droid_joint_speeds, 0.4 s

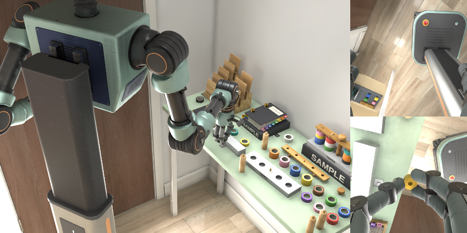R joints 5 6 91 6 -96 -169, 441 -276 113, -1 0 -100, -98 20 0, 6, tips 0 -13 145, 12 11 146, -12 10 146. L joints -53 1 136 0 -83 90, 140 242 138, -1 1 -100, -2 -100 -1, 126, tips 0 75 145, 12 -74 147, -12 -74 147. Torso joints 911. Base. Camera -837 -768 1206, 71 40 -58, 48 -88 -2

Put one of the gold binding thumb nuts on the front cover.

[0.04, -0.02, -0.06, -0.02, 0.01, -0.01, 1.00, 0.000, 0.000, 0.000, 0.000, 0.000, 0.000, 0.000, 0.000, 0.000, 0.05, 0.03, -0.02, 0.02, -0.04, 0.02, 0.00, 0.000, 0.000, 0.000, 0.000, 0.000, 0.000, 0.000, 0.000, 0.000, 0.000, 0.070, 0.019, 0.080]
